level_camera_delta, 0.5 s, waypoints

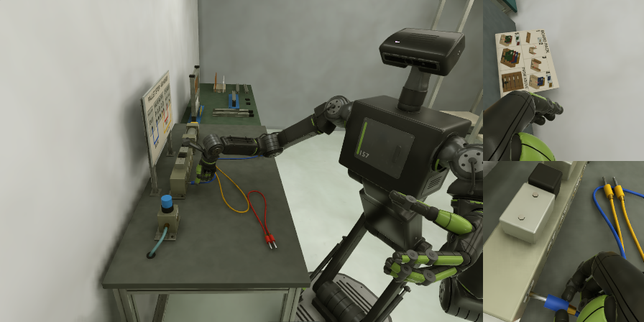R -158 662 953, -31 89 -33, 1 35 94, 3, tips 18 34 107, 18 59 107, 6 45 63, -10 43 56, -22 42 51. L 248 279 314, -94 -13 32, 34 -25 91, 96, tips 15 12 123, 21 -106 124, 4 -106 125, -13 -107 122, -28 -104 102. Base. Camera 1540, 2 49 87, 100 -4 0

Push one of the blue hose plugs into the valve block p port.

R493499499500500500497t502516492i504483488m500500500r500500500l501500500 L500500500 B500500500
